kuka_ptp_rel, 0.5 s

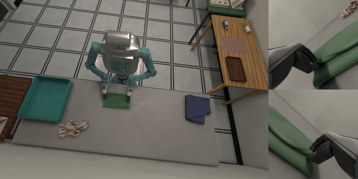R joints 10 28 -43 129 -22 -71 53, 435 -124 836, 36 5 -93, 93 2 36, 19, tips 15 30 124, 21 64 125, 4 64 125. L joints 11 29 -46 129 -23 -73 59, 433 126 836, 36 -5 -93, -93 -4 -35, 14, tips 15 -34 124, 21 -62 125, 4 -63 125. Torso joints 290. Base. Camera 890 155 2195, -39 2 -92, -9 99 6

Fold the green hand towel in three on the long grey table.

R: PTP_REL {A1 1.51, A2 -0.11, A3 0.86, A4 0.96, A5 5.71, A6 -4.09, A7 -2.43}
R: GRIP(30.5)
R: SET_thumb({thumb_x 0.0, thumb_y -5.6, thumb_z 0.0})
R: SET_index({index_x 0.0, index_y 5.3, index_z -0.5})
R: SET_middle({middle_x 0.0, middle_y 5.7, middle_z -0.2})
L: PTP_REL {A1 1.39, A2 -0.62, A3 0.95, A4 0.87, A5 5.27, A6 -4.19, A7 -2.46}
L: GRIP(27.3)
L: SET_thumb({thumb_x 0.1, thumb_y 5.8, thumb_z 0.2})
L: SET_index({index_x 0.0, index_y -5.0, index_z 0.4})
L: SET_middle({middle_x 0.0, middle_y -6.1, middle_z -0.2})
